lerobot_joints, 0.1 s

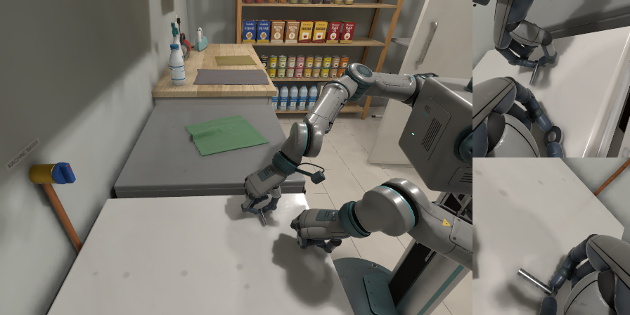R joints 103 -18 70 54 -78 -61 68, 572 266 1, 0 1 -100, 88 47 1, 0, tips 18 35 104, 19 60 105, 7 32 71, -8 28 65, -17 31 57. L joints 139 110 48 126 -77 -77 21, 449 343 5, 2 -1 -100, -93 36 -2, 1, tips 18 -32 104, 18 -63 105, 7 -32 71, -8 -28 65, -17 -31 57. Torso joints 691. Camera 557 735 488, 14 -82 -56, -98 -18 1
{"right_j1.pos": 103.3, "right_j2.pos": -17.6, "right_j3.pos": 70.2, "right_j4.pos": 54.2, "right_j5.pos": -77.9, "right_j6.pos": -60.7, "right_j7.pos": 68.2, "right_grip.pos": 0, "right_thumb_x.pos": 18.3, "right_thumb_y.pos": 35.1, "right_thumb_z.pos": 103.7, "right_index_x.pos": 18.6, "right_index_y.pos": 60.1, "right_index_z.pos": 104.6, "right_middle_x.pos": 6.9, "right_middle_y.pos": 31.5, "right_middle_z.pos": 71.3, "right_ring_x.pos": -7.9, "right_ring_y.pos": 28.4, "right_ring_z.pos": 65.2, "right_little_x.pos": -16.8, "right_little_y.pos": 30.8, "right_little_z.pos": 56.9, "left_j1.pos": 139.4, "left_j2.pos": 110.0, "left_j3.pos": 48.0, "left_j4.pos": 126.1, "left_j5.pos": -77.3, "left_j6.pos": -76.7, "left_j7.pos": 21.4, "left_grip.pos": 1, "left_thumb_x.pos": 17.9, "left_thumb_y.pos": -31.7, "left_thumb_z.pos": 104.1, "left_index_x.pos": 18.3, "left_index_y.pos": -62.9, "left_index_z.pos": 104.7, "left_middle_x.pos": 6.6, "left_middle_y.pos": -31.5, "left_middle_z.pos": 71.2, "left_ring_x.pos": -8.0, "left_ring_y.pos": -28.3, "left_ring_z.pos": 65.1, "left_little_x.pos": -17.1, "left_little_y.pos": -30.5, "left_little_z.pos": 56.6, "t1.pos": 690.7}

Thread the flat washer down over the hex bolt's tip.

{"right_j1.pos": 103.6, "right_j2.pos": -14.7, "right_j3.pos": 72.3, "right_j4.pos": 55.9, "right_j5.pos": -76.4, "right_j6.pos": -58.5, "right_j7.pos": 66.5, "right_grip.pos": 1, "right_thumb_x.pos": 18.4, "right_thumb_y.pos": 39.0, "right_thumb_z.pos": 101.0, "right_index_x.pos": 19.8, "right_index_y.pos": 53.6, "right_index_z.pos": 101.3, "right_middle_x.pos": 6.9, "right_middle_y.pos": 32.5, "right_middle_z.pos": 69.6, "right_ring_x.pos": -7.9, "right_ring_y.pos": 29.3, "right_ring_z.pos": 62.4, "right_little_x.pos": -16.2, "right_little_y.pos": 30.9, "right_little_z.pos": 57.5, "left_j1.pos": 140.5, "left_j2.pos": 108.7, "left_j3.pos": 50.5, "left_j4.pos": 123.8, "left_j5.pos": -71.7, "left_j6.pos": -78.1, "left_j7.pos": 24.2, "left_grip.pos": 0, "left_thumb_x.pos": 18.5, "left_thumb_y.pos": -36.3, "left_thumb_z.pos": 101.6, "left_index_x.pos": 19.7, "left_index_y.pos": -55.4, "left_index_z.pos": 100.9, "left_middle_x.pos": 6.6, "left_middle_y.pos": -32.5, "left_middle_z.pos": 69.5, "left_ring_x.pos": -8.0, "left_ring_y.pos": -29.3, "left_ring_z.pos": 62.3, "left_little_x.pos": -16.5, "left_little_y.pos": -30.6, "left_little_z.pos": 57.8, "t1.pos": 690.9}
